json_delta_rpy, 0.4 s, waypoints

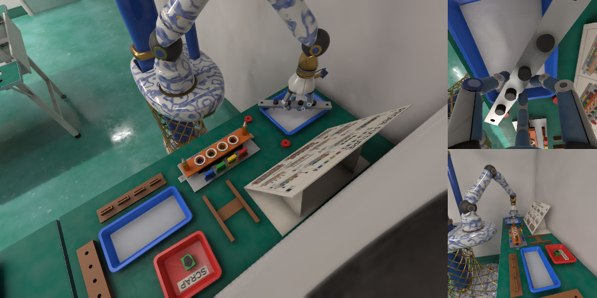R 414 317 75, -1 0 -100, 77 -64 0, 35, tips 0 -32 147, 18 12 145, -19 12 145. Base. Camera 746 -204 678, -46 26 -85, 57 82 -5

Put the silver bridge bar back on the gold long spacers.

{"arm": {"position": {"x": -0.1, "y": -0.3, "z": 16.1}, "rotation": {"roll": 0.0, "pitch": 0.1, "yaw": 0.0}, "grip": 0.11, "thumb": {"thumb_x": 0.0, "thumb_y": 18.5, "thumb_z": -6.6}, "index": {"index_x": -10.0, "index_y": -8.0, "index_z": -6.1}, "middle": {"middle_x": 9.9, "middle_y": -7.8, "middle_z": -5.7}}}
